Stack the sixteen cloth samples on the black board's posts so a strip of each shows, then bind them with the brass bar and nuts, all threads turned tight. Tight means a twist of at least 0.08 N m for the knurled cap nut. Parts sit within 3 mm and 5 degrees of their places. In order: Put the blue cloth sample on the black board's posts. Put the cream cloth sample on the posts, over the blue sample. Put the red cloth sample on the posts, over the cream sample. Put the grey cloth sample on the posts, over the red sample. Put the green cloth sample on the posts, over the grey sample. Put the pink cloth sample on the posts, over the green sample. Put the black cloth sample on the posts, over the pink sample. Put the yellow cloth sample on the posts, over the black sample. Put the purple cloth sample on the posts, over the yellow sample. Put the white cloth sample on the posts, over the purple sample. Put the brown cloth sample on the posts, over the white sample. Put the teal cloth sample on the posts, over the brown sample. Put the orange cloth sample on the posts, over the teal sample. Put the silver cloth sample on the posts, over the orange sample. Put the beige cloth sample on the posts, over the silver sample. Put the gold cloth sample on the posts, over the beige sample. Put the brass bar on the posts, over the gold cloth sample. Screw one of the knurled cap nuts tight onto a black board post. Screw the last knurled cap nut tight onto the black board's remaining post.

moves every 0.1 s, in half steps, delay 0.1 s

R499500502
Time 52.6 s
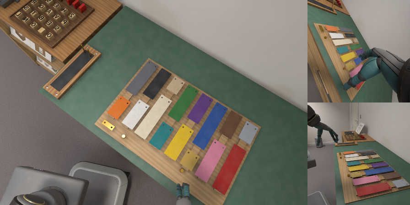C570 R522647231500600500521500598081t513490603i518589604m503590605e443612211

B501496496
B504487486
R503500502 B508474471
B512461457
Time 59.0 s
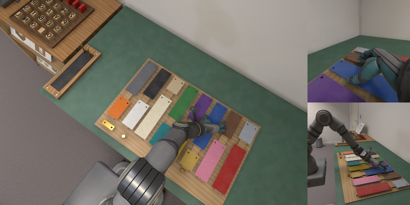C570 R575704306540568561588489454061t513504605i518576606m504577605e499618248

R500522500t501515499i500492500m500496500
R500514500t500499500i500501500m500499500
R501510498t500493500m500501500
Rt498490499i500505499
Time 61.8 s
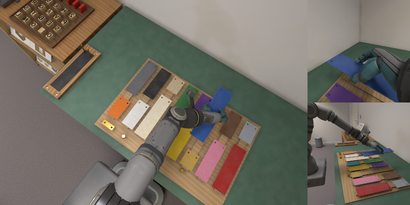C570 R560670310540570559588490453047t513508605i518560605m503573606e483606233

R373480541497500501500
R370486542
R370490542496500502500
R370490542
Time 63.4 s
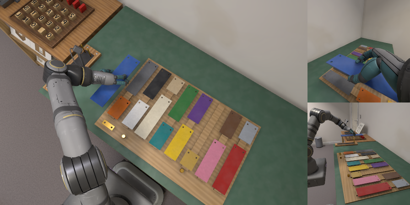C570 R469662340539574555587489453047t513507604i518560605m503573606e464619257

R414578529499500502500
R446600518
R476602509
R493580503
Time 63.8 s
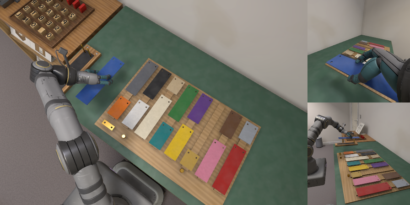C570 R457675344539575554587489452047t513507604i518560605m503573606e458628265

R500546500
R503516499499500502500
hold
hold
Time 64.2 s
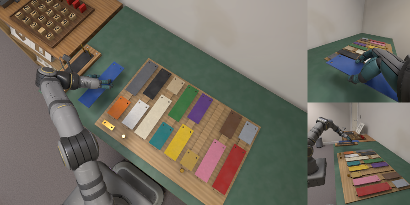C570 R457684344538575554587489452047t513507604i518560605m503573606e457631267

hold
hold
B500501500
B500509500
B500523500
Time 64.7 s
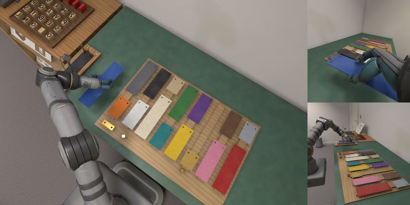C570 R456683345538575554587490452047t513507604i518560605m503573606e456631268

B501539500
B501550500
B501556501
R500500500 B500556501
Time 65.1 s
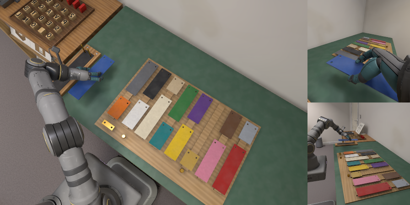C570 R443684354538575554587490453047t513507604i518560605m503573606e446631276

B500550500
B501538500
B501522500
hold
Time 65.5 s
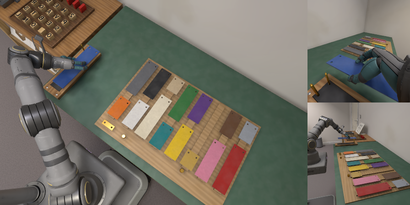C570 R427684366538575554587489453047t513507604i518560605m503573606e428631289

hold
hold
hold
hold
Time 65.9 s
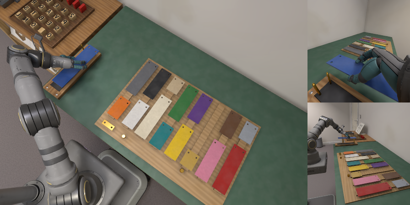C570 R427684366538575554587490453047t513507604i518560605m503573606e428631289

hold
hold
R482502514
R461506528501500498500
R445510539502500497500
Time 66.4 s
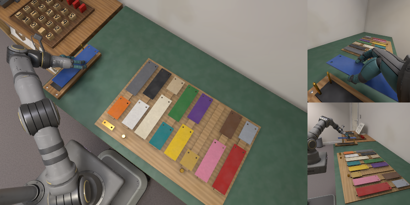C570 R427684366538575554587489453047t513507604i518560605m503573606e427632289

R445512539
R456514529502502497500
R470516519
R485516509
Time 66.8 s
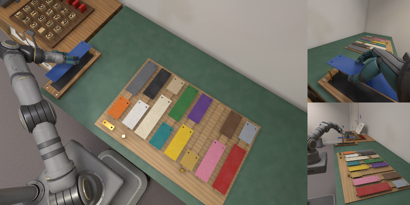C570 R417686373540574554587488452047t513507604i518560605m503573606e418647293

R495516504
hold
hold
hold
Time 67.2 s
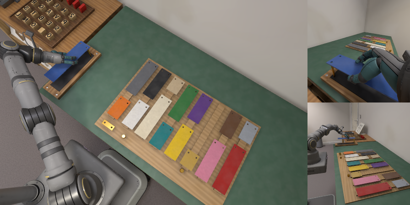C570 R415689374541574554587488451047t513507604i518560605m503573606e414654294

hold
R503504499502498501500
R503508499
R503510499
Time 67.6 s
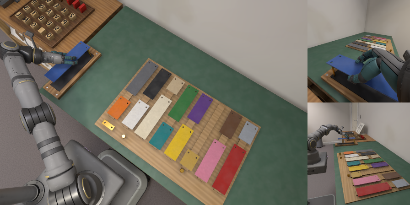C570 R415689375540574555587488452047t513507604i518560605m503573606e415653294

R503510499
hold
R502504501
hold
